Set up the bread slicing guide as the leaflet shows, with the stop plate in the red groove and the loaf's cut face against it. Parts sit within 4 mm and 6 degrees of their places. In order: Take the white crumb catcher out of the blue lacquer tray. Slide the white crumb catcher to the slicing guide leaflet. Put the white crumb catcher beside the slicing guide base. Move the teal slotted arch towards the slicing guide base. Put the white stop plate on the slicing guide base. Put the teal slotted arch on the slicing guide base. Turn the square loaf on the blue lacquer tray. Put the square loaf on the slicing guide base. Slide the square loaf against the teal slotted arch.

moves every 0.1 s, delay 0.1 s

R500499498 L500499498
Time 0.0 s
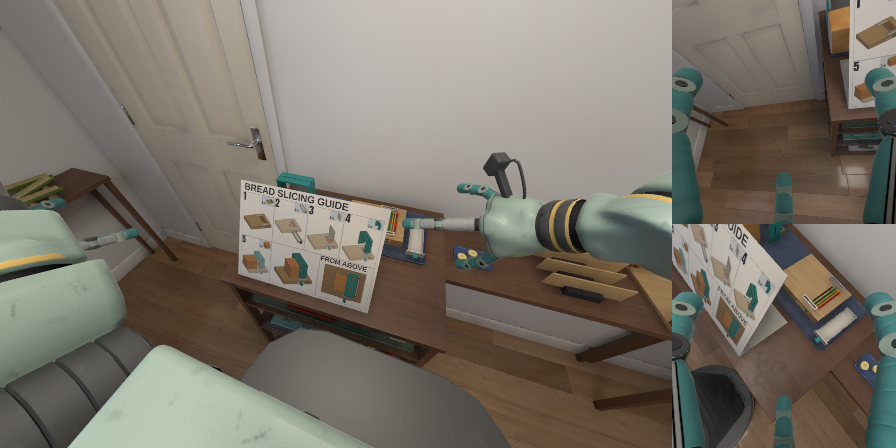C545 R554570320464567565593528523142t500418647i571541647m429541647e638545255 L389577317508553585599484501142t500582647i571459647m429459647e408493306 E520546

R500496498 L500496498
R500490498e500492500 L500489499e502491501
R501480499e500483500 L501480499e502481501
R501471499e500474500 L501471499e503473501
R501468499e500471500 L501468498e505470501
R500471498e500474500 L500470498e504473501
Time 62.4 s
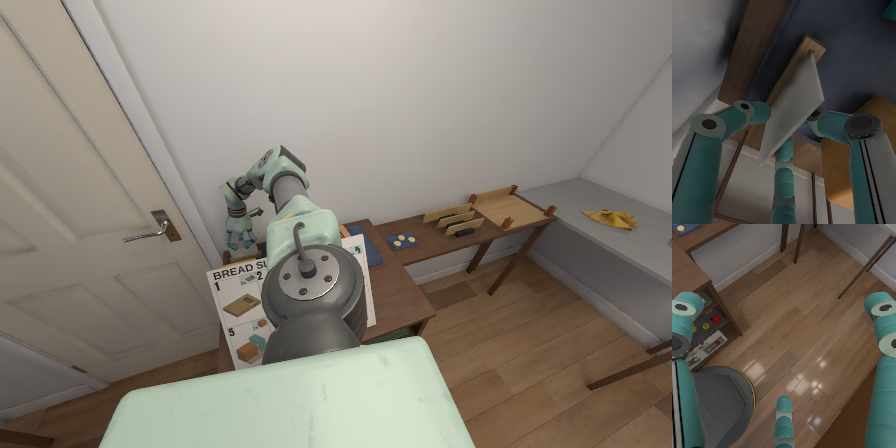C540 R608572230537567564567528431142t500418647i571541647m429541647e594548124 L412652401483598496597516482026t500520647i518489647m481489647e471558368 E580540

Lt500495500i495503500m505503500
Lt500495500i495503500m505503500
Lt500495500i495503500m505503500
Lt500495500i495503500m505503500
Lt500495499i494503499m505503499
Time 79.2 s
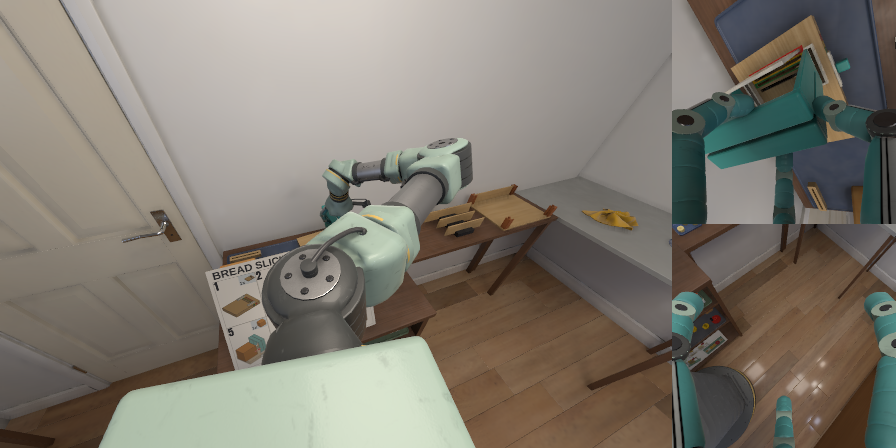C540 R607572230537567564567528431142t500418647i571541647m429541647e594547125 L506630409501596530543526414058t500536646i533481646m467481646e556547352 E580540

L500501498
L500500497
L500500497500500499500
L499500497499500499500i474512490
L498500500498500499500
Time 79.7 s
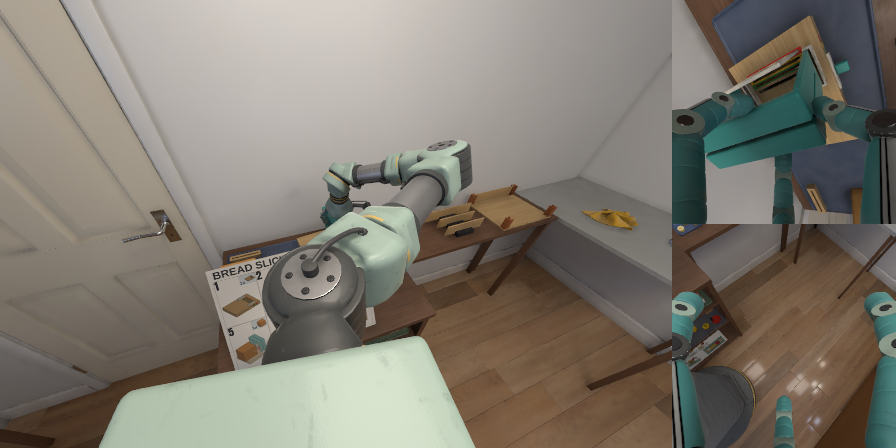C540 R607572230537567564567528431142t500418647i571541647m429541647e594547125 L506631408501595530543526414058t500535646i533481646m467480646e556548352 E580540

L498499502497500499500
L497499503497500498500
L497499503
L496499502499500499500
L497499501
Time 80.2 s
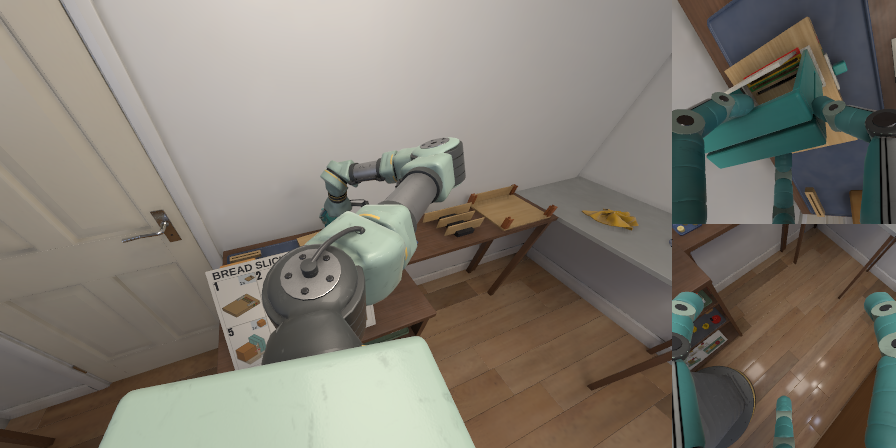C540 R607572230537567564567528431142t500418647i571541647m429541647e594547124 L505632409504597526544522413058t500535646i533481646m467480646e553547354 E580540

L496499499499500499500
L495498499
L495498498499500500500
L497498499
L501499500499500503500
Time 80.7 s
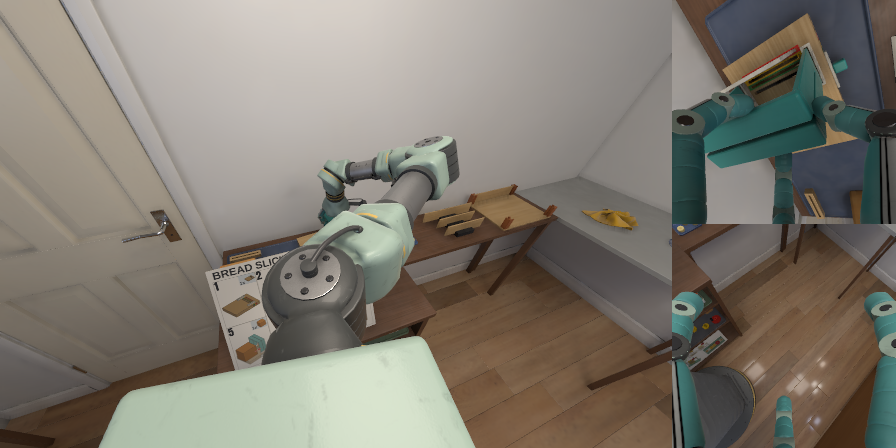C540 R607572230537567564567528431142t500418647i571541647m429541647e594547124 L504633410505597524544519412058t500535646i533480646m467480646e551547356 E580540

L504500501498500505500
L507502502497500507500
L508503503497500507500
L508503503498500507500i474511490
L508503502498500507500
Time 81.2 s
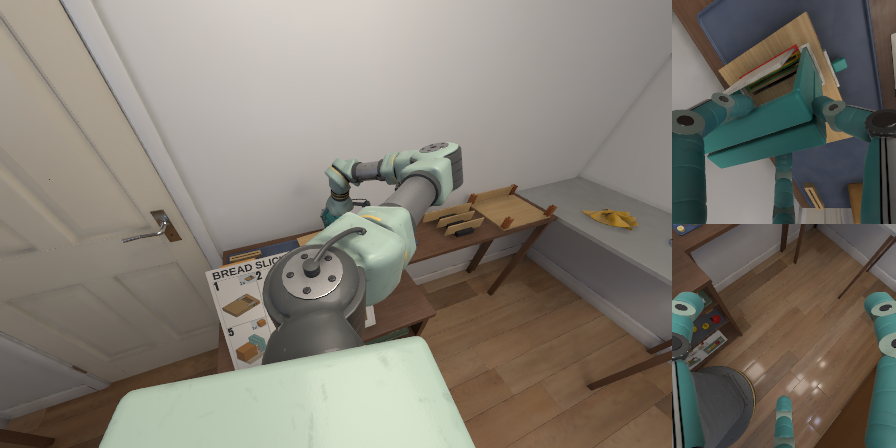C540 R607572230537567564567528431142t500418647i571541647m429541647e594547125 L506634410499598521543519412058t500535646i533480646m467481646e554550354 E580540

L505501501
hold
hold
hold
L499499499t500492498i486506496m514506496
Lt500499500i499500500m501500500
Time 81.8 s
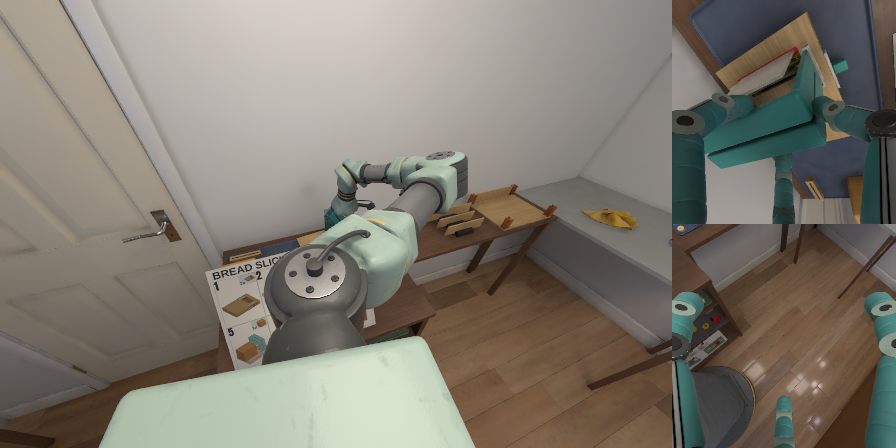C540 R607572230537567564567528431142t500418647i571541647m429541647e594547125 L508635412492598518541520411059t500536646i533480646m467480646e556553352 E580540

Lt500501500i501499500m499499500
Lt500503500i502499500m498499500
Lt500504500i502499500m497499500
Lt500509500i506497500m494496500
Lt500509500i507497500m494496500
Li505498500m496498500
Lt500503501
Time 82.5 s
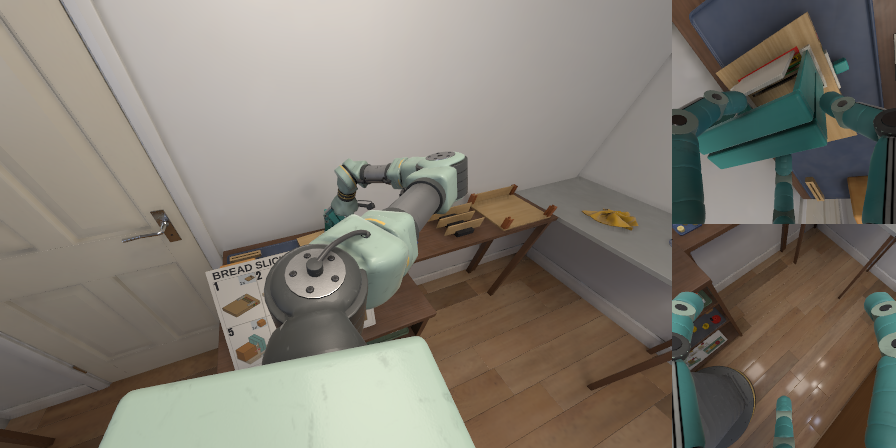C540 R607572231537567564567528431142t500418647i571541647m429541647e594547125 L508635412492598518541520411075t500545646i539477646m460476646e556553352 E580540

hold
L499498499
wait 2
L499492498
L499485496t500504500i504498500m496498500
L493480492501502499500t500512500i511494500m489494500
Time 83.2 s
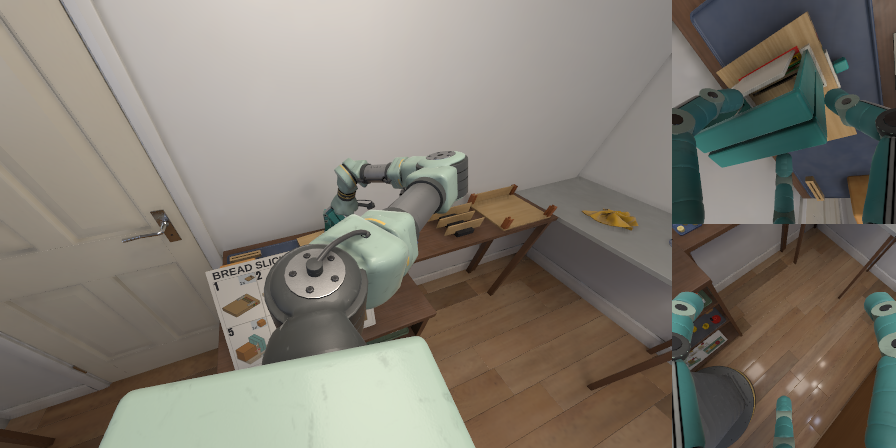C540 R607572230537567564567528431142t500418647i571541647m429541647e594547125 L508635412492598518541520411080t500548647i541476646m459476646e556553352 E580540

L483480488502504499500t500520500i517490500m482490500
L467480482503506499500t500524500i521488500m478487500
L453481478503508500500t500518500i519489500m481489500
L443482475503509501500t500510500
L440484475503511502500t500507499
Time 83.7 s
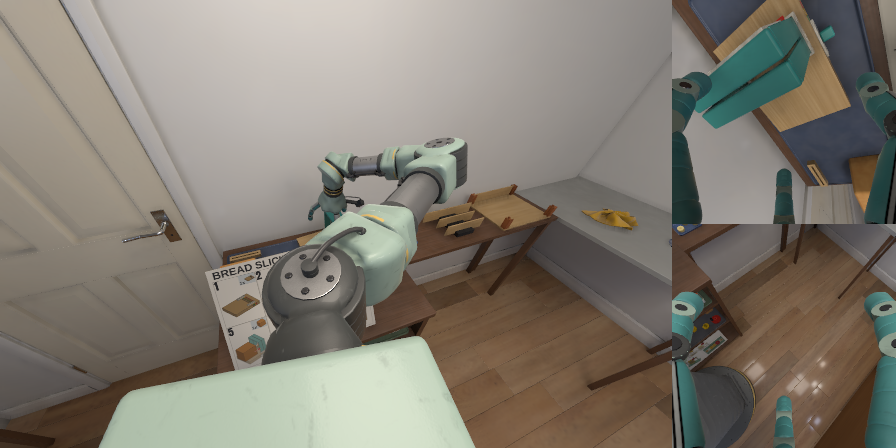C540 R607572231537567564567528431142t500418647i571541647m429541647e593547125 L496626405494597523534523409140t500577647i568461647m432461647e554547353 E580540

L439487476502512504500e472505519
L439490477500514505500t500502500e469511520
L438496477496516506500e462515522
L439502476492516505500t500499500
L439508475489515503500
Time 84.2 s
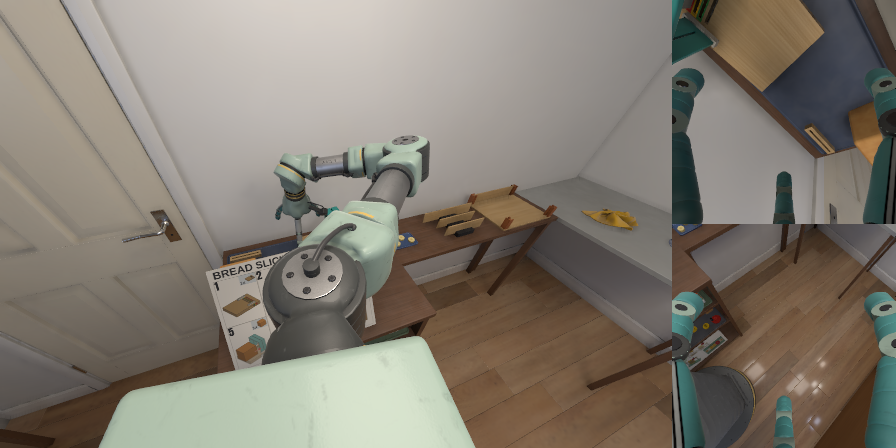C540 R607572231537567564567528431142t500418647i571541647m429541647e594547125 L471622396493597524515525404142t500582647i570459647m430460647e540549363 E580540

L440512474487512500500
L441514472486510497500
L442515472485509496500
L443516470485509495500
L444517471485508495500
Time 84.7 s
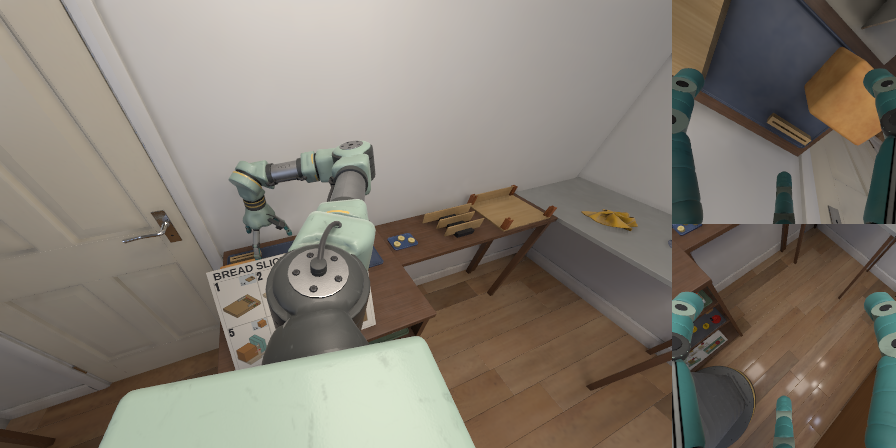C540 R607573230537567564567528431142t500418647i571541647m429541647e594548124 L442629382498600503494503400142t500581646i570459647m430460647e513555371 E580540

L449518472485507494500
L455519475485507493500
L468516481488506494500
L480513488491504496500
L492507494495502498500
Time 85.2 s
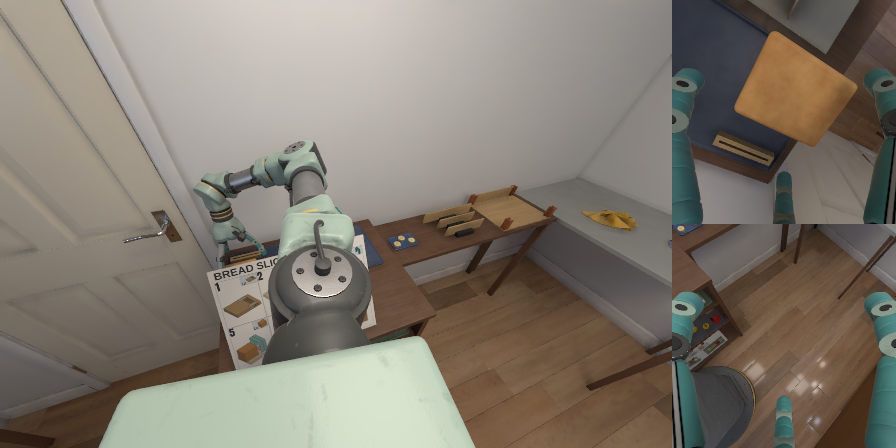C540 R608573230537567564567528431142t500418647i571541647m429541647e595548124 L422638370508598480482482403142t500581646i570459647m430460647e484556371 E580540

hold
hold
hold
hold
L499504497
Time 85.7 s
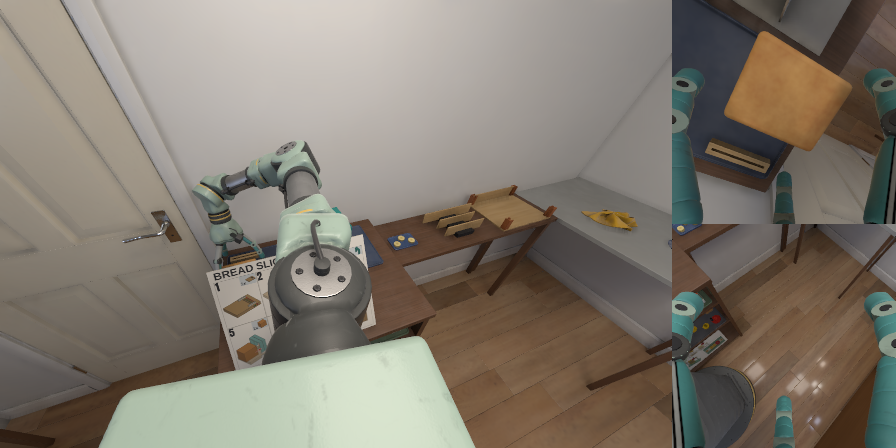C540 R608573230537567564567528431142t500418647i571541647m429541647e594548124 L421639369508597477480479404142t500581646i570459647m430460647e479555371 E580540

L500510495
L501517493
L501521493
L502522493
L501521493
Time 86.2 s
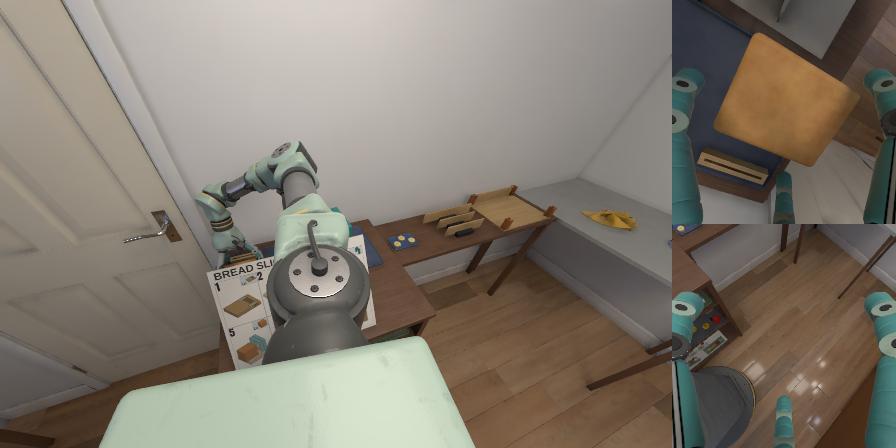C540 R608573231537567564567528431142t500418647i571541647m429541647e594548124 L422646367509597477480479404142t500581646i570459647m430460647e477556370 E580540

L501519494
L501516495500500501500
L501514496
L500511496
hold
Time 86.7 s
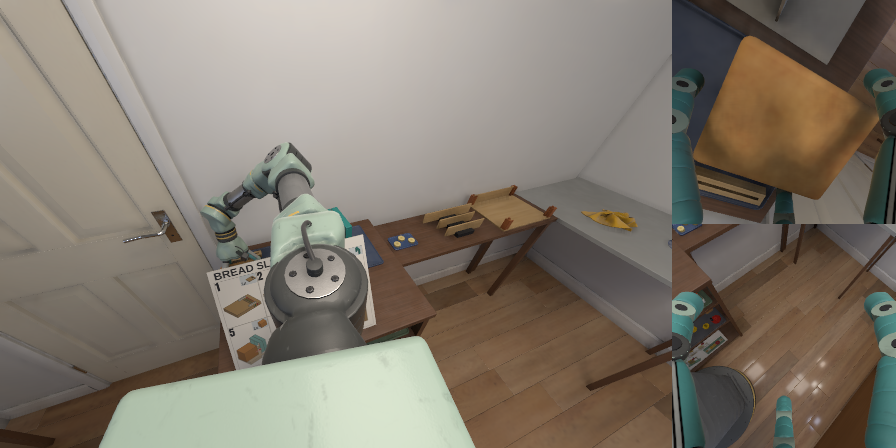C540 R608573231537567564567528431142t500418647i571541647m429541647e594548124 L422654366508597477481479404142t500581646i570459647m430460647e474557369 E580540

hold
L499499499
Lt500495500i497502500m503502500
Lt500488500i490506500m510506500
Lt500488500i490506500m510505500
Lt500491500i491505499m509505499
Lt500494500i491505499m509505499
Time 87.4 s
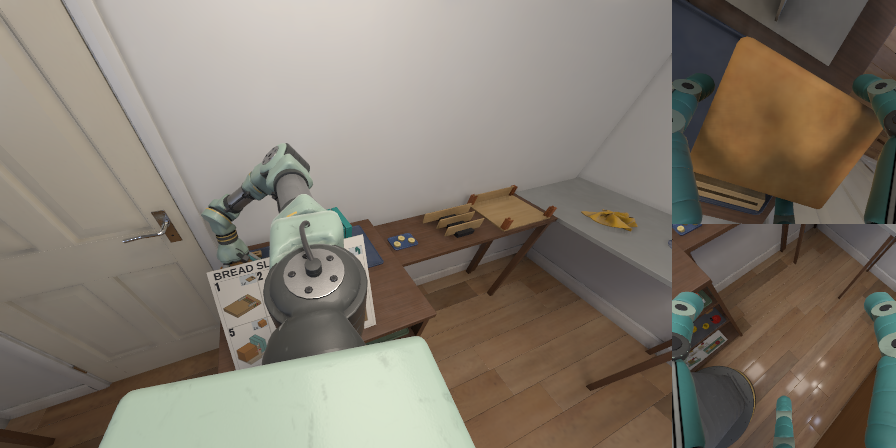C540 R608573231537567564567528431142t500418647i571541647m429541647e594548124 L422656365508597477480479404129t500572647i563464647m437464647e473557369 E580540

Lt500502500i495503500m499500500
Lt500504501i498501501m503503502
Lt500498502i495503502m509506502
Lt500493502i492505502m512509502
hold
L500498498t500489501i490507500m513510501
L500494498
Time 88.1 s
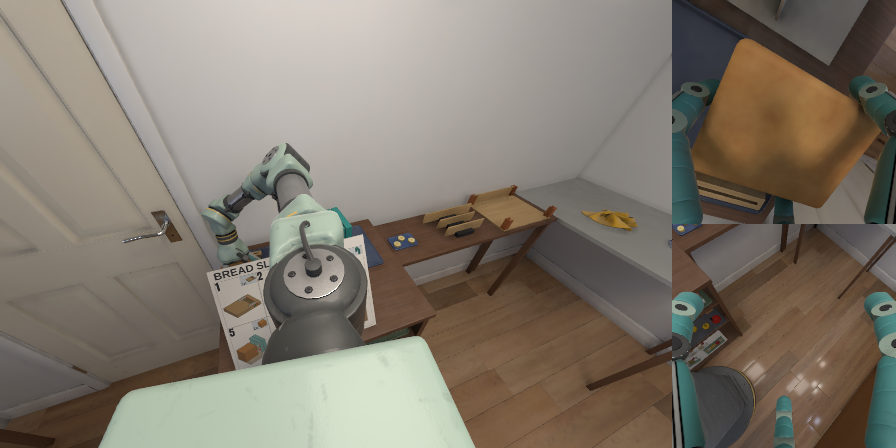C540 R608573231537567564567528431142t500418647i571541647m429541647e594548124 L422656365508597477480479404117t500569648i555468648m442466647e473557369 E580540

L500489499i490507500
L499485499m512509501
L499485499
L499489498
L499493499i493506500m506507500
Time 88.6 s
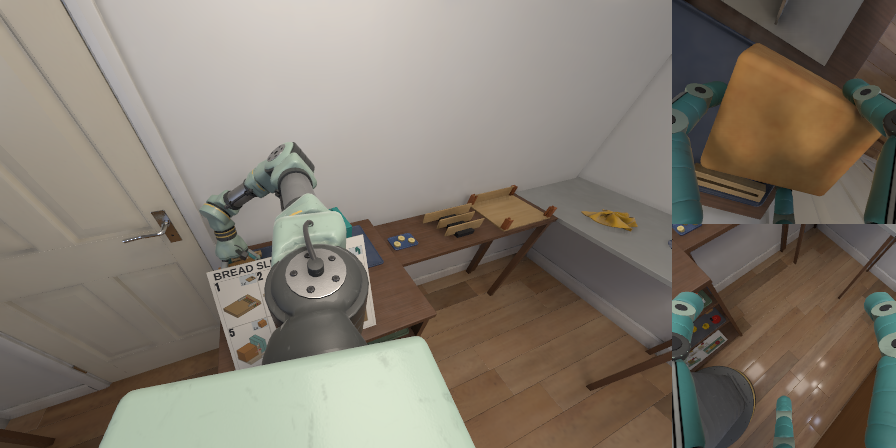C540 R608573230537567564567528431142t500418647i571541647m429541647e594548124 L423652365508597477481479404107t500564648i552470647m447469648e476556370 E580540

hold
hold
hold
L500495499500495501500
L501492500500489502500
L503489501500484504500i494506500
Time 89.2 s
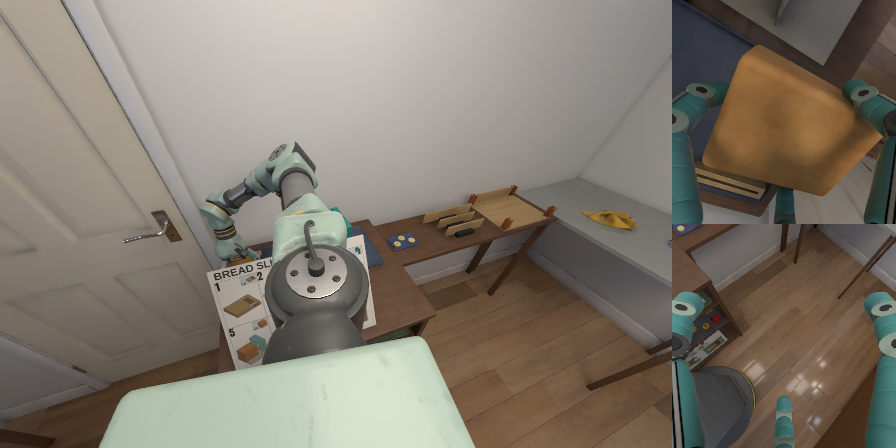C540 R608573230537567564567528431142t500418647i571541647m429541647e594548124 L423651365508597477482479404106t500564648i551471647m447471648e477556370 E580540

L505488502500480505500
L507488504500479505500i495506500
L508488505500478505500
L508489506501478505500
L509489506501478504500
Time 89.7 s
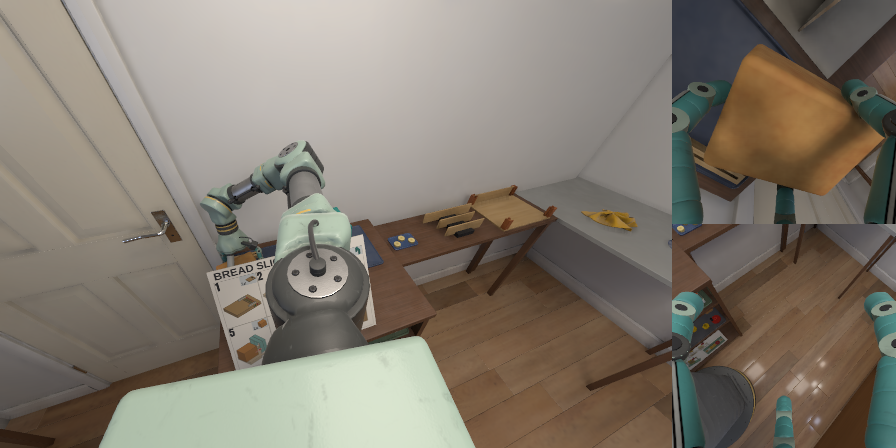C540 R608573230537567564567528431142t500418647i571541647m429541647e594548124 L425646367507598479513479403104t500563648i551473647m447472648e482556371 E580540

L509489506501478504500i494504500
L510489507500478504500
L511490507500478504500
L512491507500478504500t500495500i490506500m510507500
L512491508501478504500t500489499i490507499m511508499
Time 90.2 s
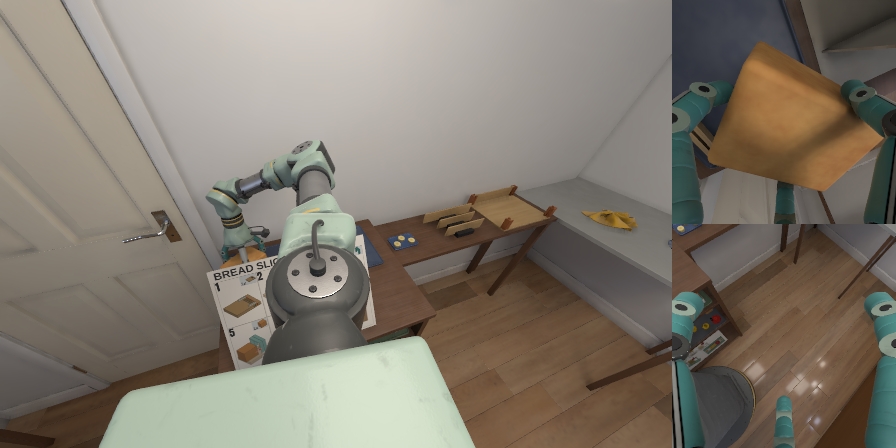C540 R608573230537567564567528431142t500418647i571541647m429541647e594548124 L430642371507598483547482414102t500563648i550474647m449472648e489556372 E580540

L512491508501478504500t500488499
L512491508501478503500
L512491508501478503500t500492499m509507499
L513491509501478503500t500495500i494504500m506506500
L513492510501478503500t500497500i496502500m504504500
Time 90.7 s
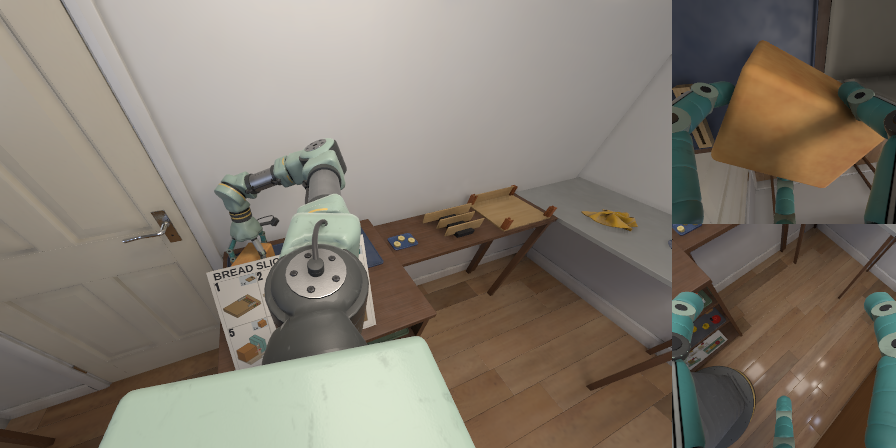C540 R608573230537567564567528431142t500418647i571541647m429541647e594548124 L436639375507599486575486436098t500560647i549475647m450473647e496555373 E580540

L514493510501478503500t500498500i497500500m503501500
L514493510501478503500t500499500i498499500m502500500
L514493510501478503500i499499500m502500500
L514493511501477502500t500500501i499499500m501500500
L515494511501477502500i500499500
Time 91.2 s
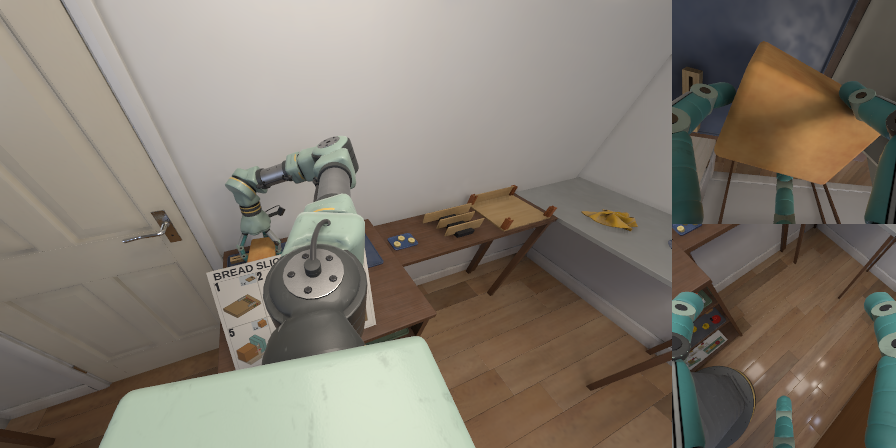C540 R608573230537567564567528431142t500418647i571541647m429541647e594548124 L442636380505599490594492466100t500561647i549474647m450471647e503553373 E580540

L516496512501477502500t500497500i502498500m500499500
L516498512501478502500e517499498
L516498512502478502500
L516498512502478502500
L516497512502478502500
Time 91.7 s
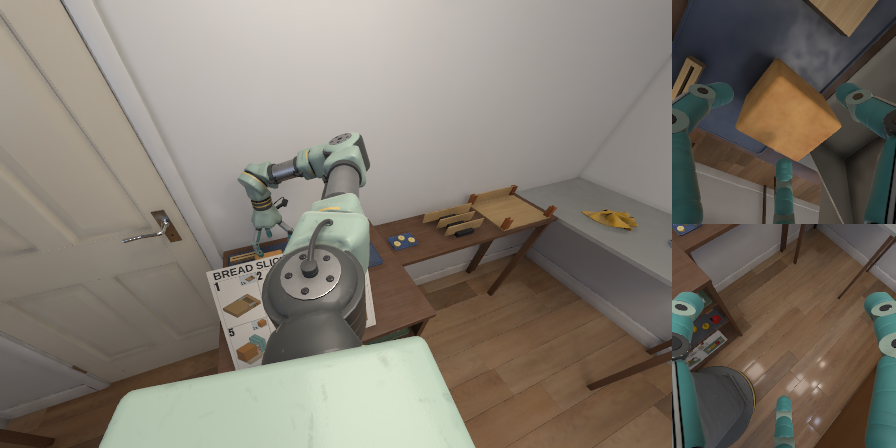C540 R607572230537567564567528431142t500418647i571541647m429541647e594548124 L450635386505600493600495502099t500558647i550472647m450471647e509551372 E580540

L516498512502478501500
L516499512502477501500
L516500512502477501500
L517500512502478501500
L517501512502478500500
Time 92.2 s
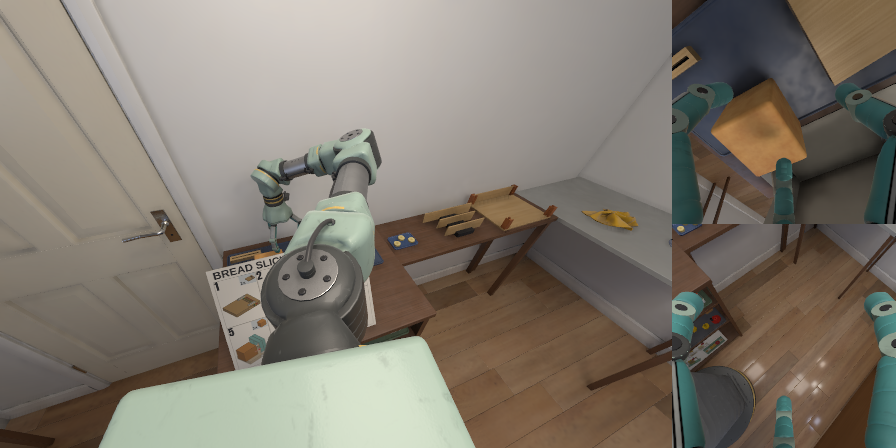C540 R607572230537567564567528431142t500418647i571541647m429541647e594547124 L457634393504600498593497537099t500558647i550472647m450471647e515549371 E580540

L516501512502478500500
L516502512502477500500
L516502511502477500500
L516503510502477500500
L515504510502478500500
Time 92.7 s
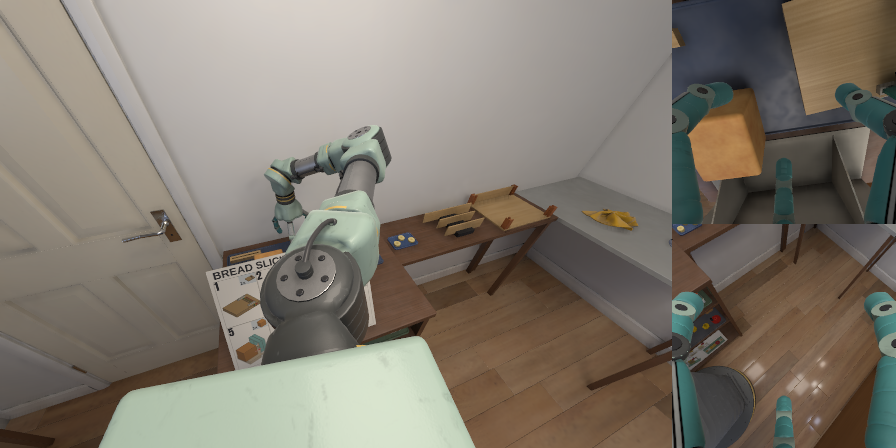C540 R607572230537567564567528431142t500418647i571541647m429541647e594547124 L465635398503600502576496565099t500558647i550472647m450471647e520547370 E580540

L515504510502478500500
L515505510503478499500
L515505509503478499500
L514506509502478499500
L513507508502478499500
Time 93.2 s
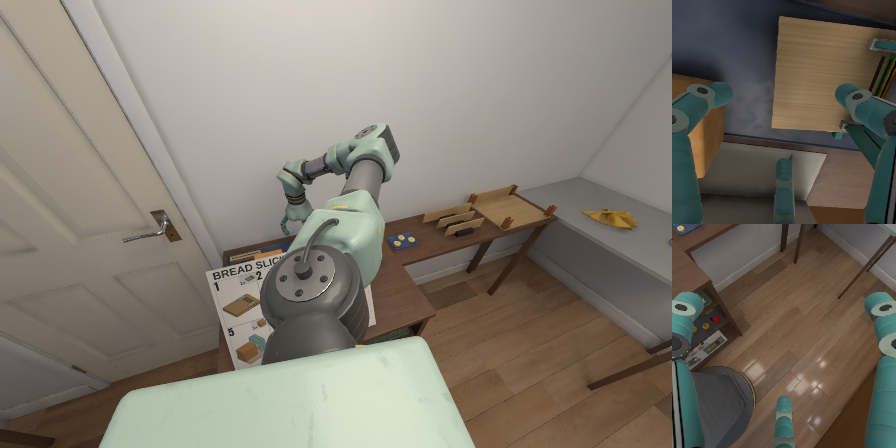C540 R607572230537567564567528431142t500418647i571541647m429541647e594547124 L473638404502600507545493589099t500558647i550472647m450471647e524546369 E580540

L512507507502478499500
L511507506502481498500
L508506504502485499500
L504504502501491499500
hold
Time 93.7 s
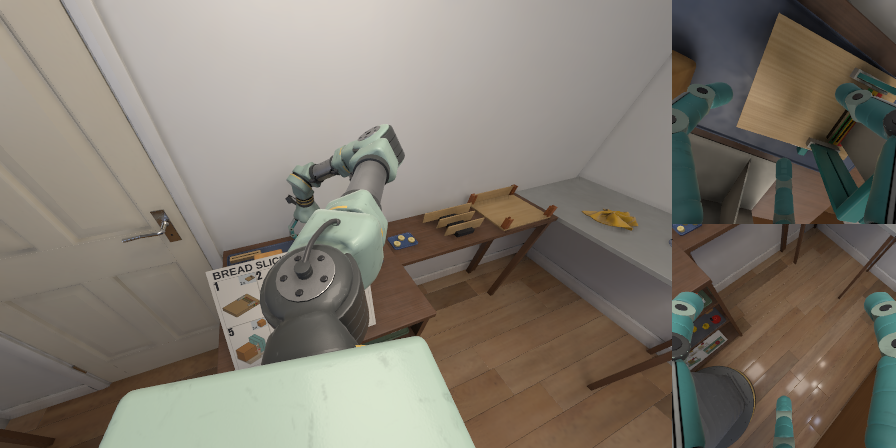C540 R607572230537567564567528431142t500418647i571541647m429541647e594547124 L478642408502600510515490598099t500558647i550472647m450471647e526546368 E580540

hold
hold
L494495496501503501500t500505500i504497500m496498500
L488492493502507502500t500513500i511493500m488493500
L479486487503512503500t500520500i518489500m482490500
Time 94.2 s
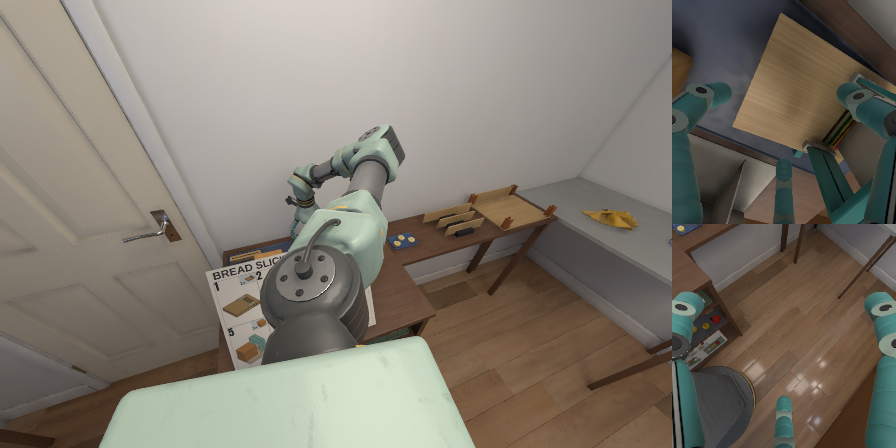C540 R607572230537567564567528431142t500418647i571541647m429541647e594547124 L478642408501599511513489599104t500561647i552470647m448470647e526546368 E580540

L472483483503517504500t500517500i516491499m484491499
L465480479502520505500
L462480478500521505500t500504500
L465483478497521504500
L470488480495521503500e488508504
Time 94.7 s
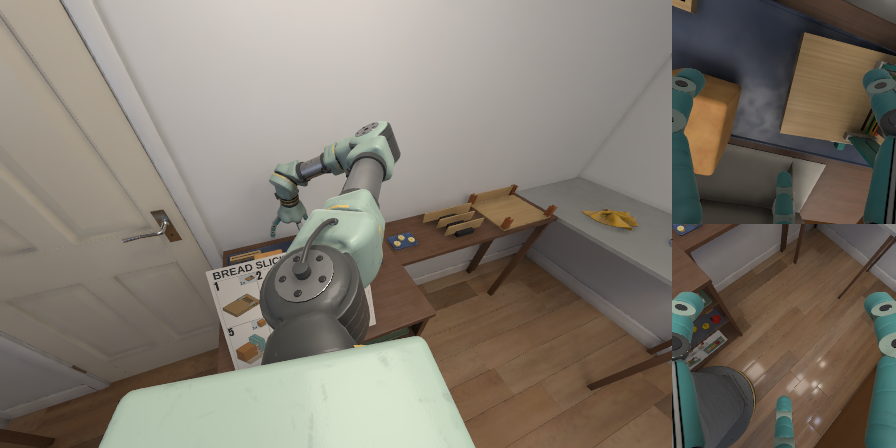C540 R607572230537567564567528431142t500418647i571541647m429541647e594547124 L464635400498599513541489591142t500581647i570460646m430460646e523545369 E580540

L476493483494522502500e488510504
L480496485493521501500e489507503
L484498487493521500500e488505503
L486500487493521499500
L487499487494522499500
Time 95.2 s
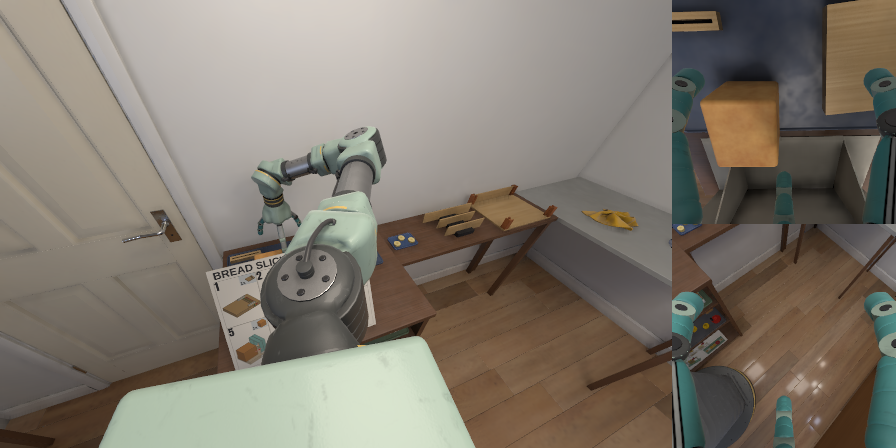C540 R607572230537567564567528431142t500418647i571541647m429541647e594547124 L454633393499600504569498572142t500581647i570460646m430460646e517548371 E580540

L488500488495522499500
L489501488495521498500
L490502489495521497500
L489502489494521497500
L490503489495521497500
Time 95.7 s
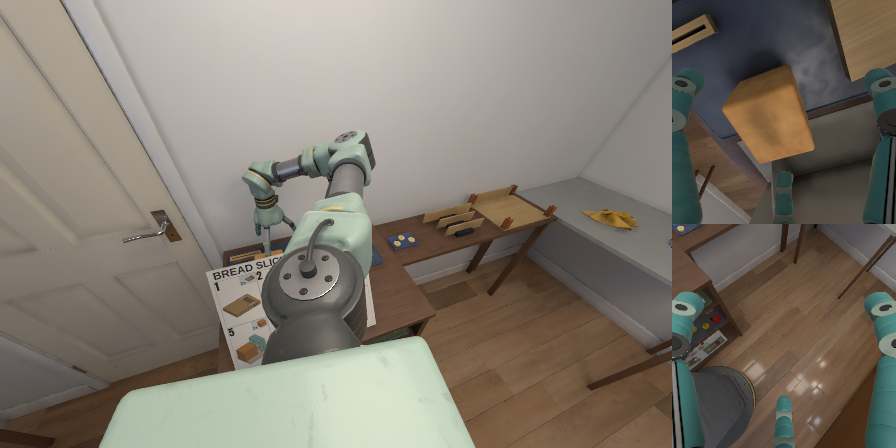C540 R607572230537567564567528431142t500418647i571541647m429541647e594547124 L450634387502600495590501544142t500581647i570460646m430460646e512550372 E580540

L490503489495521496500
L491503490495521496500
L491503490495522495500
L492504491496522495500
L493504491496521495500
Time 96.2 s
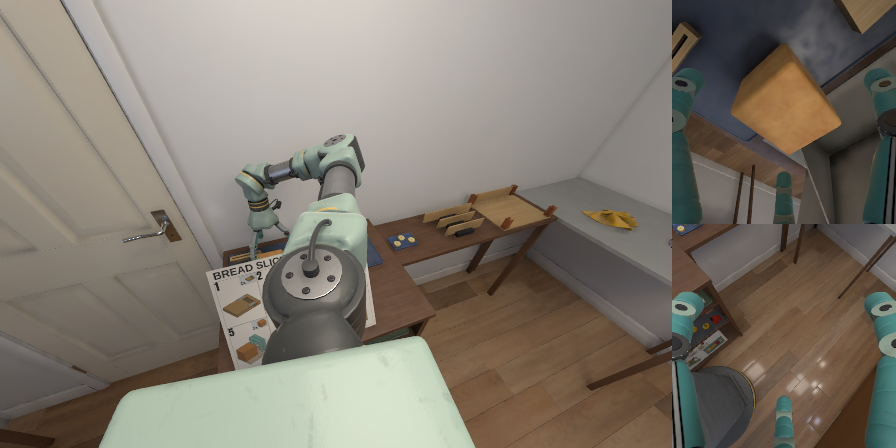C540 R607572230537567564567528431142t500418647i571541647m429541647e594547124 L446636383505599486599497511142t500581647i570460646m430460646e506552372 E580540

L494505492496520495500
L496505493496518495500
L497505495497515495500
L498503497498509497500
hold
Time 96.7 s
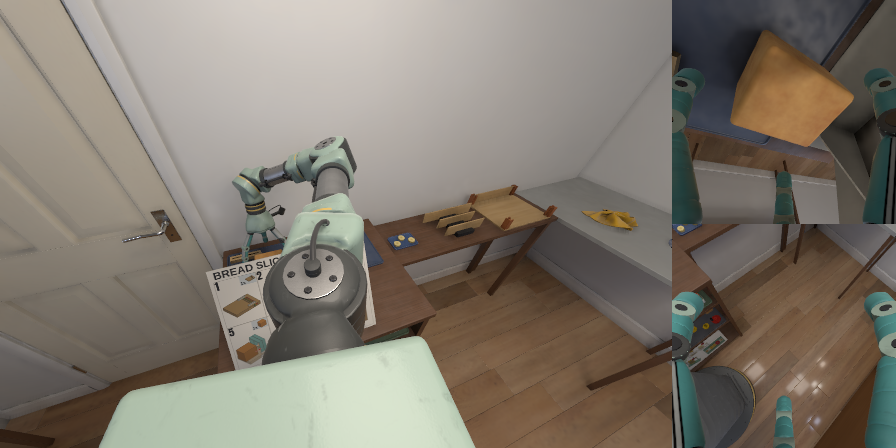C540 R607572230537567564567528431142t500418647i571541647m429541647e594547124 L444639380507597478598489483142t500581647i570460646m430460646e501554373 E580540

hold
hold
L500504497
L501510496
L501518494
L501522493
